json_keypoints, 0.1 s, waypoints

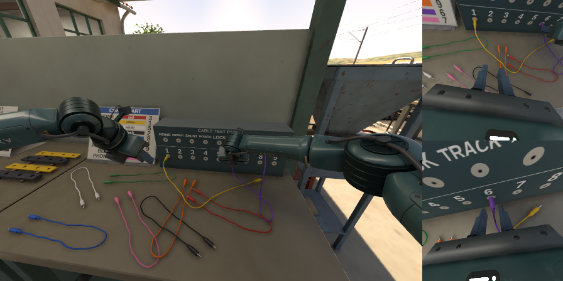R 678 -17 99, 65 -2 -76, -1 -100 2, 26. L 485 260 214, 57 -15 -81, -25 -97 1, 23. Base. Camera 121 11 466, 90 11 -43, 12 -99 0
{"right": {"points": [599.8, -15.4, 190.3, 678.3, 5.4, 99.0, 677.9, -40.2, 99.7]}, "left": {"points": [416.5, 278.4, 310.8, 479.8, 239.3, 214.2, 490.4, 281.2, 213.9]}, "base": [0.0, 0.0, 0.000]}

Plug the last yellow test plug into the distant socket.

{"right": {"points": [563.0, -18.4, 232.3, 641.6, 1.9, 141.1, 641.0, -43.6, 141.7]}, "left": {"points": [440.1, 240.8, 283.7, 493.1, 193.8, 184.5, 510.1, 233.5, 184.2]}, "base": [-0.2, -0.1, 0.000]}
